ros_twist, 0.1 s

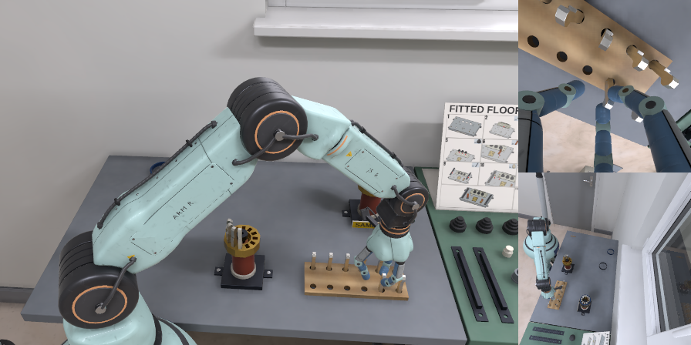R 214 -527 930, 0 0 -100, -1 -100 0, 25, tips 0 -34 147, 13 5 149, -12 4 149. Base. Camera -472 -295 1755, 78 5 -62, 6 -100 -1

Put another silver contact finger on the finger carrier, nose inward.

twist: {linear: {x: -0.001, y: 0.035, z: 0.119}, angular: {x: 0.00, y: 0.00, z: 0.31}}
gripper: {position: 0.010}
thumb: {thumb_x: 0.000, thumb_y: 0.000, thumb_z: 0.000}
index: {index_x: 0.000, index_y: 0.000, index_z: 0.000}
middle: {middle_x: 0.000, middle_y: 0.000, middle_z: 0.000}
cmd_vel: {linear: {x: 0.000, y: 0.000}, angular: {z: 0.00}}
